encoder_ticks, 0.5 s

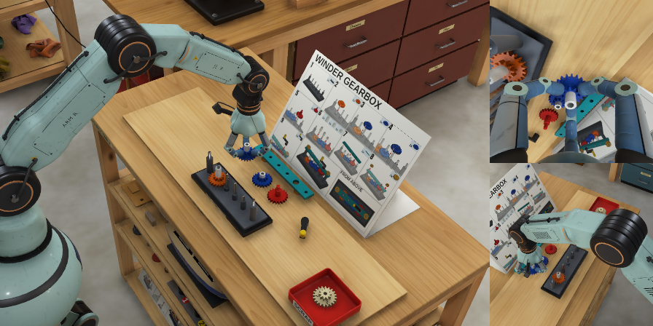R joints 11 39 80 2 53 -3, 563 -106 63, 0 0 -100, 99 -15 -1, 25, tips 0 -21 132, 18 9 132, -18 10 132. Torso joints 279. Base. Camera -289 -1022 1222, 49 53 -69, 75 -66 2
2168,2496,2959,2069,2654,2012,25,0,-21,132,18,9,132,-18,10,132,279,0,0,2048

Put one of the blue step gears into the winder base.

2244,2334,3174,2088,2608,1915,9,0,-18,131,14,8,130,-13,7,129,279,0,0,2048
